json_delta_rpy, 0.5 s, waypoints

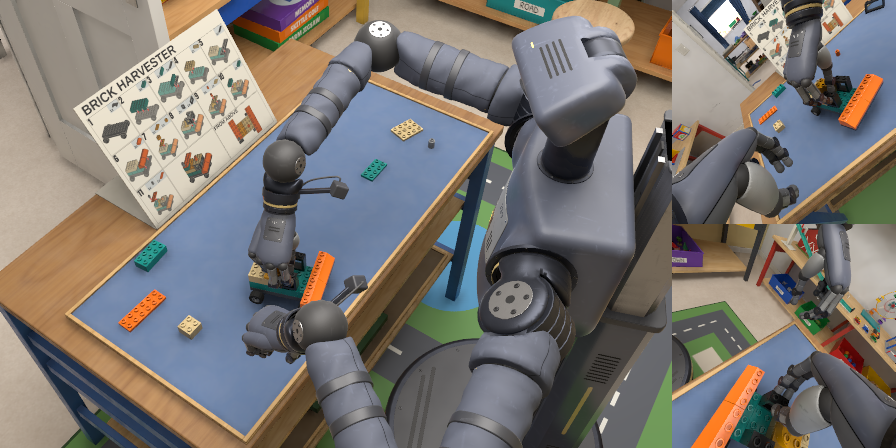R 469 74 846, -3 -11 -99, 2 99 -11, 10, tips 15 34 124, 23 59 126, 6 59 125, -10 42 56, -22 42 51. L 424 248 881, -1 0 -100, -90 43 0, 23, tips 15 -28 125, 23 -66 125, 6 -66 125, -10 -41 66, -21 -40 59. Base. Camera 191 772 1859, 17 -63 -76, -97 -25 0

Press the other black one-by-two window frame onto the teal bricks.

{"right": {"position": {"x": -0.4, "y": -3.5, "z": -8.5}, "rotation": {"roll": 5.8, "pitch": -0.1, "yaw": -0.1}, "grip": 0.00, "thumb": {"thumb_x": 2.7, "thumb_y": 26.6, "thumb_z": -10.8}, "index": {"index_x": -2.0, "index_y": -15.0, "index_z": -6.0}, "middle": {"middle_x": -0.3, "middle_y": -11.4, "middle_z": -5.3}, "ring": {"ring_x": -0.1, "ring_y": 0.6, "ring_z": -0.1}, "little": {"little_x": 0.4, "little_y": 0.0, "little_z": -0.1}}, "left": {"position": {"x": 0.0, "y": -0.3, "z": 0.1}, "thumb": {"thumb_x": 0.2, "thumb_y": 0.0, "thumb_z": 0.0}, "index": {"index_x": 0.0, "index_y": 0.1, "index_z": 0.0}, "middle": {"middle_x": 0.0, "middle_y": 0.3, "middle_z": 0.0}, "ring": {"ring_x": -0.1, "ring_y": 0.2, "ring_z": -0.5}, "little": {"little_x": -0.3, "little_y": 0.0, "little_z": -0.7}}}
